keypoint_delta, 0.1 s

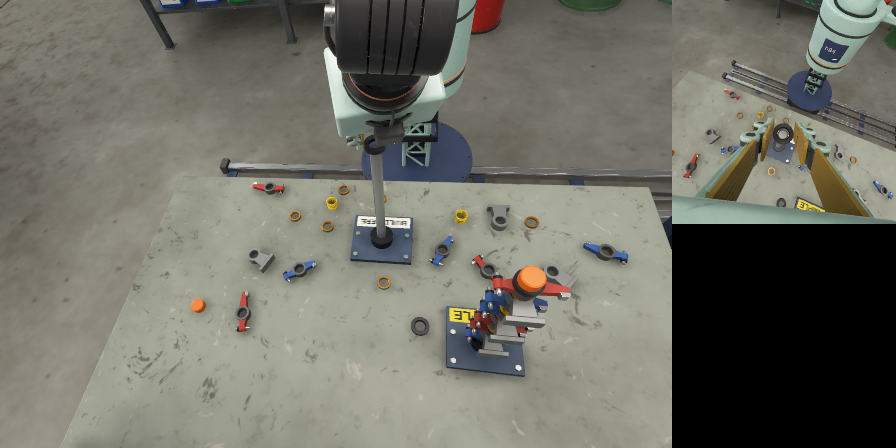R 1 457 459, -6 86 50, 99 0 12, 39. Camera 837, -12 84 53, 99 14 0

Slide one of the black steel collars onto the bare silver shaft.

R500511500538501504461501495
